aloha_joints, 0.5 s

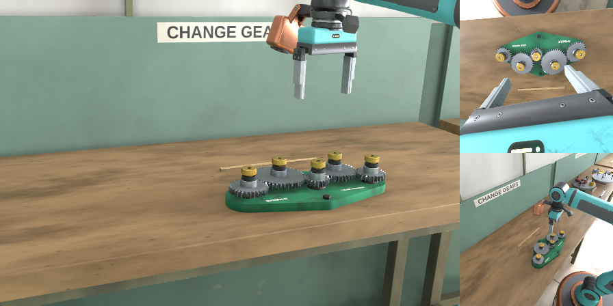R joints 2 -21 103 0 97 -2, 428 -12 224, 0 0 -100, 0 100 0, 110. Base. Camera -344 660 408, 82 -49 -30, -51 -86 2
[0.029, -0.368, 1.805, -0.005, 1.702, -0.033, 1.00, 0.000, 0.000, 0.000]

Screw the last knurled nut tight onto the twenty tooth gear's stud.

done
